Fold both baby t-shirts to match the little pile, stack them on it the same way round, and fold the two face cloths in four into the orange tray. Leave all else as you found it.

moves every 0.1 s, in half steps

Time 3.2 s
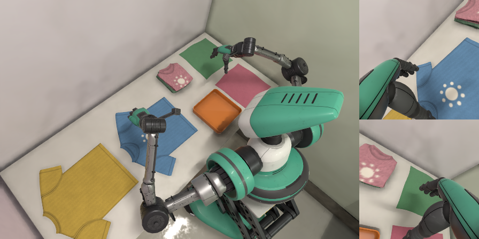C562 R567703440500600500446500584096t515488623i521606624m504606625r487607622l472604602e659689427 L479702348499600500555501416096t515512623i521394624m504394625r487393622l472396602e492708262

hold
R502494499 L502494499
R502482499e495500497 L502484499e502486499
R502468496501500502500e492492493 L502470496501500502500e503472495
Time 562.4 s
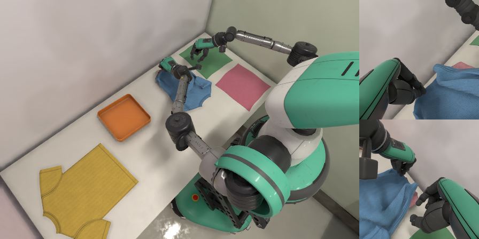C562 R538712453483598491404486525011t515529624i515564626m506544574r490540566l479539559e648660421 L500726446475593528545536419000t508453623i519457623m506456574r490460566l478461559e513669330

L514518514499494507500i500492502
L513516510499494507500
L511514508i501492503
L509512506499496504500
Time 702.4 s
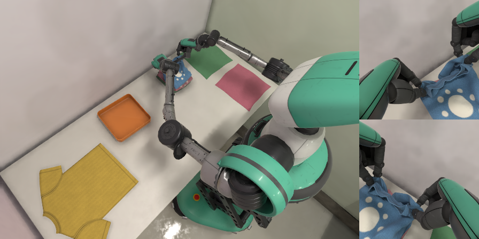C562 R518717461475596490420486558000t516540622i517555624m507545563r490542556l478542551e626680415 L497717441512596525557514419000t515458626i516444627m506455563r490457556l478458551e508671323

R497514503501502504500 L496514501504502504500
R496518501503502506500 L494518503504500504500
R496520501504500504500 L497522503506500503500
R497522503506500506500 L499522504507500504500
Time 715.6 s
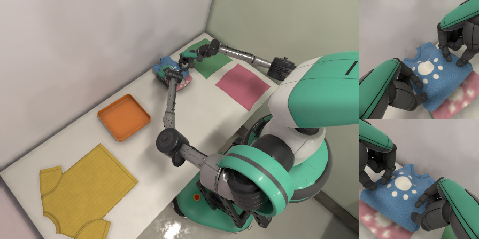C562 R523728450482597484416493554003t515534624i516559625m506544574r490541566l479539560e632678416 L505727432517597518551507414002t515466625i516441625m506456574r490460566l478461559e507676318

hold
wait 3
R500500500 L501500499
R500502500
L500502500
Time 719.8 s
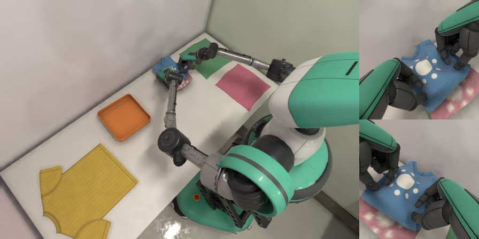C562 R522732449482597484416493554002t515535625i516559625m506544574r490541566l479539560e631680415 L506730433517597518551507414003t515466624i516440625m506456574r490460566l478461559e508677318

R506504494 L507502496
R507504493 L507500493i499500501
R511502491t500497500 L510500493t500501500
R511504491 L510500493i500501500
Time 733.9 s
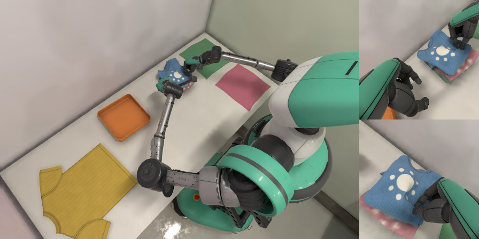C562 R530731442492599488419500559000t515544625i516558626m507545563r490543556l478542551e637680415 L505714401517598512547503412018t515477624i515430625m506457575r491459565l479461559e493676290

R510498493
R513500493
R514500491
R514500491
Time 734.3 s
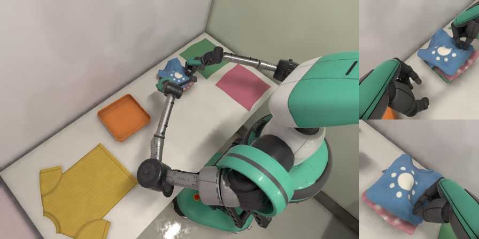C562 R532730441492599488420500559000t515545625i516558626m507545563r490543556l478542551e640680415 L505714401517598512547503412018t515477624i515430625m506457575r491459565l479461559e493676290

R511498491
R508500494
R504500496
hold
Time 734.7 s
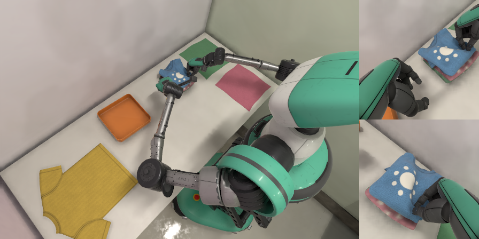C562 R534730439492599488420500559000t516545625i516558626m507545563r490543556l478542551e642679414 L505714401517598512547503412018t515477624i515430625m506457575r491459565l479461559e493676290

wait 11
Rt503531485i506469484 Lt500497500i500502500
Rt502519491i504478490m500500502r500498502l501499502 Li501503500m500500499
Rt500497498i501496497m500499507r500498504l501497504 Lt501488498i501511498m500500497r499500498l500500499
Rt500485500i500507499m500497508r500498509l500498505 Lt500499500i500501500m500499500r500501501l500500501
Rt499481500i499509500m500499508r500499505l500499504 Lt501492498i501508498m500500499r500500499l500500499
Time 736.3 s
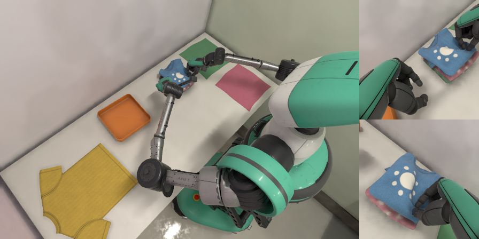C562 R534730439492599488420500559000t516541624i516558625m507544568r490541560l479540554e642679414 L505714401517598512547503412007t515469623i516437624m506456573r490459565l479461559e493676290

Rt500482500i499511501m499500505l500500502 Lt500504501i500497501m500500502r500500501l500500501
Rt500492500i499505501r500500502l500500502 Li499497501
Rt500499500i500501500m500500502
Rm500500501r500500502 Lr500500501
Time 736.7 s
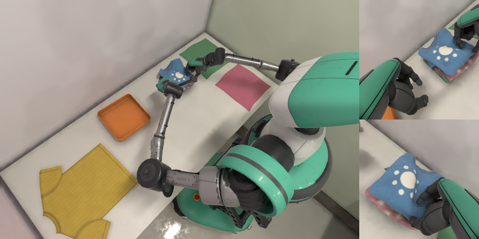C562 R534730439492599488420500559015t515526624i515568626m506543574r490541564l478540558e642679414 L505714401517598512547503412012t515472624i515433625m506456574r490459566l479461560e493676290

Rr500500502l501500502
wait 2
R501498499 L499498499
R504492496 L491496492
R506484494 L481492482
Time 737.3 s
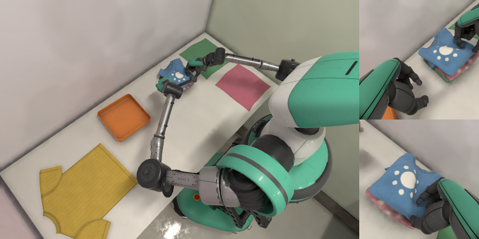C562 R534730439492599488420500559014t515527624i515567625m506543574r490541566l479540559e642679414 L504714401517598512547503412013t515473624i515433625m506456574r490460566l479461560e492676289

R506476494499500501500 L471490472500500503500
R503468494499500504500 L464486468499498507500
R500462494497500506500 L456486465499496510500
R498460493496500507500 L451484464499496510500
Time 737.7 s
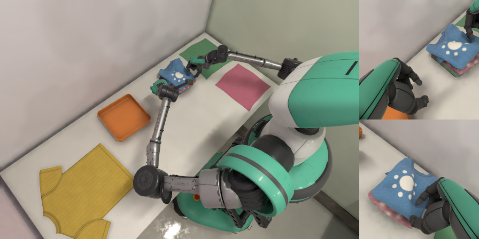C562 R535724438489599487420499559014t515527624i515567625m506543574r490541566l479540559e644678415 L497712395513598512548505412013t515473624i515433625m506456574r490460566l479461560e490674283

R497460492496500507500 L447488460499498510500
R496462490496498507500 L447488460499498510500
R493468487496498507500 L446490461497496509500
R490472487496500507500 L447490463496496507500
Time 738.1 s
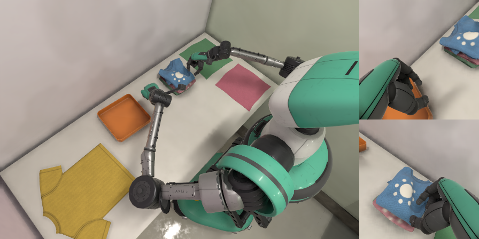C562 R534716436485598484419497559014t515527624i515567625m506543574r490541566l479540559e645676416 L486709386506599511549507413013t515473624i515433625m506456574r490460566l479461560e488670275

R486476483493500507500 L447492463496498507500e490476465
R481476479493500507500 L448494461496498507500
R477478472493500507500 L447494460496498507500
R473478468493500507500 L447494460496498507500
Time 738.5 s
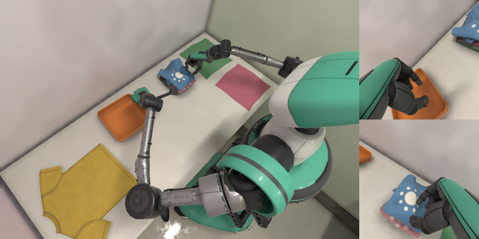C562 R530712432480596480420495559014t515527624i515567625m506543574r490541566l479540559e644677416 L476708378501600508550507414013t515473624i515433625m506456574r490460566l479461560e487666267

R468480467493498507500 L446494461496498507500
R467482465494498509500 L447496463497496506500
R465486464496500507500 L450496465497496506500
R468490467494500506500 L456498468497498506500
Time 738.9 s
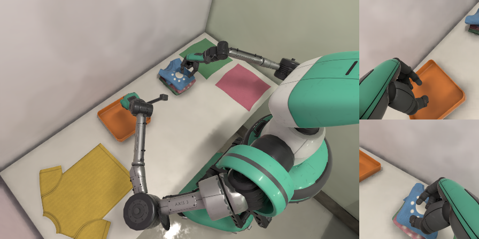C562 R524708424475594476420494559014t515527624i515567625m506543574r490541566l479540559e640679415 L465707370496600506552507415013t515473624i515433625m506456574r490460566l479461560e486663261

R471494472496500504500 L466498475
R478496479497500503500 L474500481497500503500
R490498487
R499498496499500501500 L494498497
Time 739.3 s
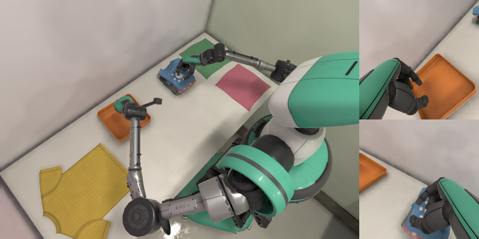C562 R519707419473593474420494559014t515527624i515567625m506543574r490541566l479540559e636681414 L459707366494600504552507415013t515473624i515433625m506456574r490460566l479461560e487662258

hold
hold
R500500500 B500501500
B500507500
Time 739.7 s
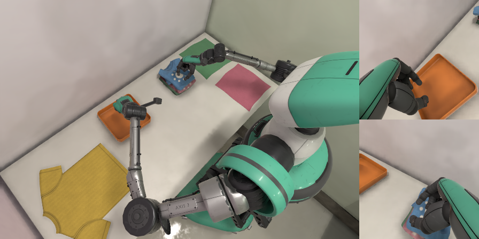C562 R519707419473592473420493559014t515527624i515567625m506543574r490541566l479540559e636681414 L459707366494600504552507415013t515473624i515433625m506456574r490460566l479461560e486662258

B500517500
B500529500
B500539500
B500548500
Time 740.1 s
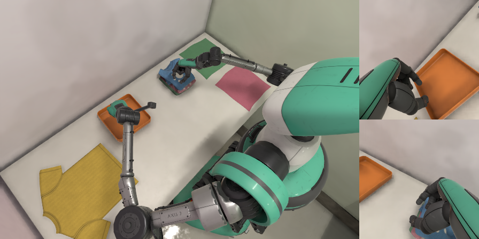C562 R512707412472592473420493559014t515527624i515567625m506543574r490541566l479540559e629681406 L452707359493600504552507415013t515473624i515433625m506456574r490460566l479461560e479662251

B500554499
B500557499
B499557499
B499555500
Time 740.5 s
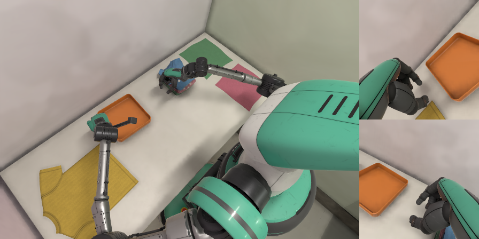C562 R496707396473592473420494559014t515527624i515567625m506543574r490541566l479540559e613681390 L436707342494600504552507415013t515473624i515433625m506456574r490460566l479461560e463662235

B500550500
B500542500
B500532500
B500520500
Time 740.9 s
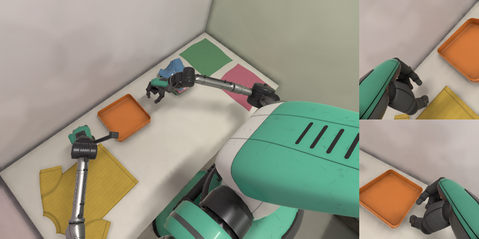C562 R483707383473593474420494559014t515527624i515567625m506543574r490541566l479540559e601681378 L423707329494600504552507415013t515473624i515433625m506456574r490460566l479461560e451662222

B500509500
hold
hold
hold
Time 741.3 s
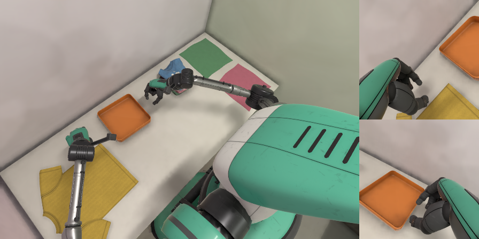C562 R483707382473592473420493560014t515527624i515567625m506543574r490541566l479540559e600681376 L423707328494600504551507415013t515473624i515433625m506456574r490460566l479461560e449662221

hold
hold
hold
hold
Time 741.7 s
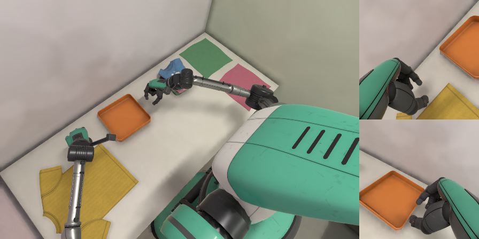C562 R482707381473592473420493559014t515527624i515567625m506543574r490541566l479540559e599681376 L422707328494600504552507415013t515473624i515433625m506456574r490460566l479461560e449662221

R491500492t500498500i500502500 L491502497t500503500i500498500
R478500482499502501500 L479504491
R465500470 L467508482499502501500
R458502463499502501500 L460510481
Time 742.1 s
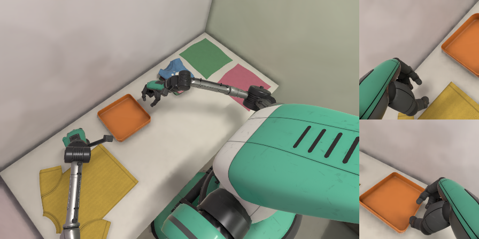C562 R479707378472592473420493560017t515525624i515569625m506544574r490541566l479540559e596682375 L419708326493600504551507414016t515475624i515431625m506456575r490460566l479461560e450661220

R451504458497502503500 L454512478500502503500
R448506459497502503500 L451514478500502503500
R447508457497504503500 L450516477499502504500
R447510454497504503500 L450518477
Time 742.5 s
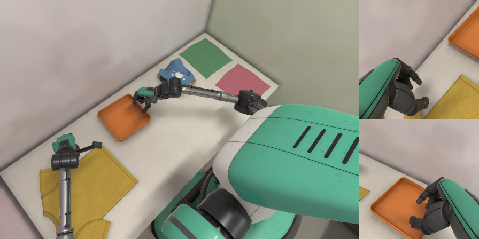C562 R469708369470591471422494562017t515525624i515569625m506544574r490541566l479540559e586686372 L409711322491600503550507413016t515475624i515431625m506456575r490460566l479461560e450661218

R448510456497504503500 L453520477497502503500
R450510457497502503500 L454520478
R451512458499504504500 L456520480500502503500
R451514461499504504500 L456520480500502503500
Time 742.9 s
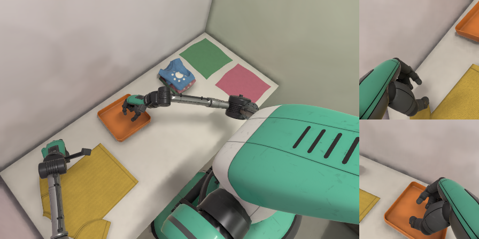C562 R458710360468590470423493564017t515525624i515569625m506544574r490541566l479540559e577689366 L400715317490600502548507413016t515475624i515431625m506456575r490460566l479461560e450661218

R451516461497504503500e457506478 L457520478499502504500
R451516461497502503500 L459520480499502504500
R454518461497502503500 L460522481499502504500
R453518463497504503500 L461522480497504503500
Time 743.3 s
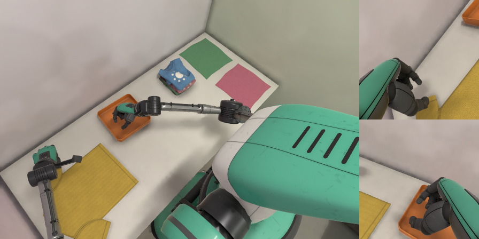C562 R448714352465589469424494565017t515525624i515569625m506544574r490541566l479540559e568690361 L391719312488599501547507412016t515475624i515431625m506456575r490460566l479461560e450662219

R453522463497504503500 L461524480499504501500
R451526461497504503500 L459524480499504501500
R451534461499504501500 L459526480499504501500
R448538461499504501500 L459526480499504504500
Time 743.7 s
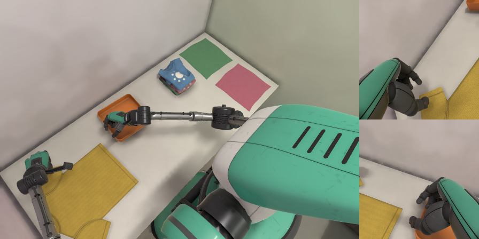C562 R439719344464587468426494567017t515525624i515569625m506544574r490541566l479540559e559691354 L383725308487599500544506410016t515475624i515431625m506456575r490460566l479461560e450664221

R451544464499504501500 L463530481499504504500
R456546468499504501500e461486474 L467532482499504501500
R466550475499504501500e466478489 L474532486499504501500
R473550482499504501500e469474498 L480534489497504503500
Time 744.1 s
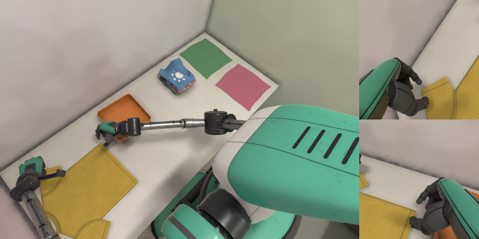C562 R429729337462587468428494569017t515525624i515569625m506544574r490541566l479540559e551688348 L376731304486599500541506409016t515475624i515431625m506456575r490460566l479461560e450666226

R481550490e476480496 L489536495
R487548496e480484495 L493536496
R494542500e486486497 L496532499
R497532500e487486499 L497524500
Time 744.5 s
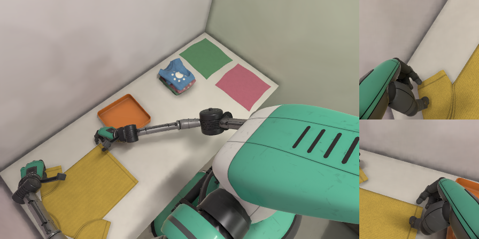C562 R426739335462587467428495570017t515525624i515569625m506544574r490541566l479540559e546684347 L374739303485599499540505409016t515475624i515431625m506456575r490460566l479461560e451669230

R499518501e493492502 L501512501
Re497498500
hold
L500498500
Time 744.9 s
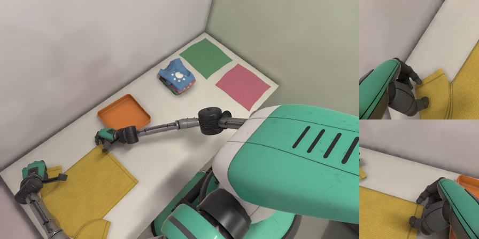C562 R426741335462587468428495570017t515525624i515569625m506544574r490541566l479540559e545683347 L374740303485599499540505409016t515475624i515431625m506456575r490460566l479461560e451670230

hold
R503502497 L500502500501498499500
R503504494497502500500e499496504 L501506501501498496500
R504506493496502499500e497492506 L501508501503496494500
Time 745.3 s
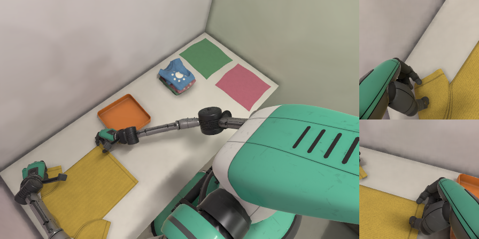C562 R426742334462586467429495570017t515525624i515569625m506544574r490541566l479540559e545683347 L374741303487599499541505409016t515475624i515431625m506456575r490460566l479461560e451670231

R503506494e497492506 L501506501
R503504497 L501504501501496499500
hold
hold
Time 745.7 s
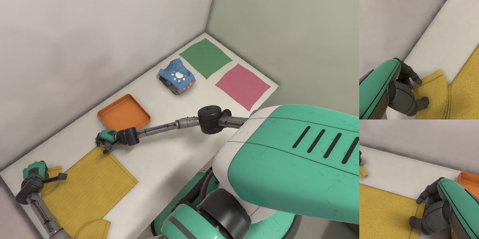C562 R427743334462586466429496570017t515525624i515569625m506544574r490541566l479540559e545683347 L374742304488599500543505410016t515475624i515431625m506456575r490460566l479461560e451671232

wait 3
R499502499 L500502500
L500504500
R499504499 L500504500
R499504499 L499504499
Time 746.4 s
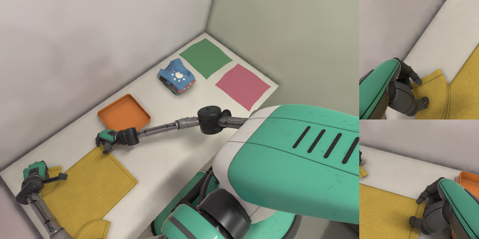C562 R426743333462586466429496570017t515525624i515569625m506544574r490541566l479540559e544682347 L374743304488599500543505410016t515475624i515431625m506456575r490460566l479461560e452671232

R497506497 L500506500
L500506500
L500506500
hold
Lt500500501
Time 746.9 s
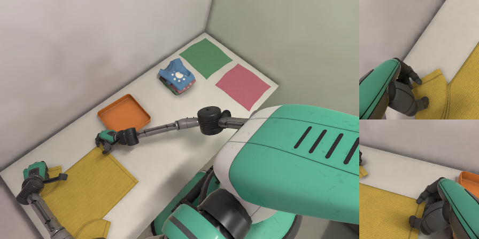C562 R426743333462586466429497570016t516525624i515569625m506544574r490541566l479540559e544682346 L374743304488599500543505410016t515475624i515431625m506456575r490460566l479461560e452671233

R499506499t498499500 L500508500
hold
L500508500
Rt498498500
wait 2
Rt499501501i500497500 Lt500496500i500504500
R499506499t499503501i500495500 Lt500494500i500505500
L500506500i500505500
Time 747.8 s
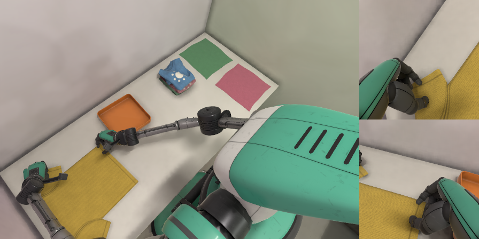C562 R426743333462586466429496570014t516526625i516567626m506543574r490541566l479540559e544682346 L374743303488599500543505410013t514473625i515434626m506456574r490460566l479461560e452671233

Rt499505500i500495500 Lt500494500i500506500
Rt499506500i500495500 Lt501494500i501506500
Ri500494500 Li501506500
Rt498506500i500494500 Lt501494500i501506500
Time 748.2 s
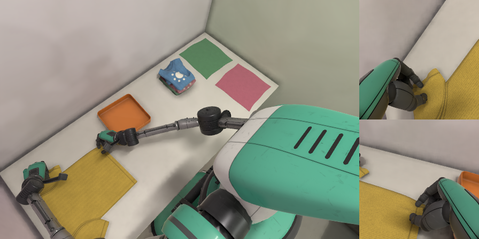C562 R426743333462586466429497570006t517531625i516561626m506543574r490541566l479540559e544682346 L374743303488599500543505410003t514467625i516440626m506456574r490460566l479461560e452671233

R499508501t498506500i500494500 Lt501494500i501506500
Rt498507500i501494500 L500508500t500494500i500506500
Rt498507499i501493499 Lt500494499i500506499
Rt498508499i501493499 L500506500t501493500i501507499
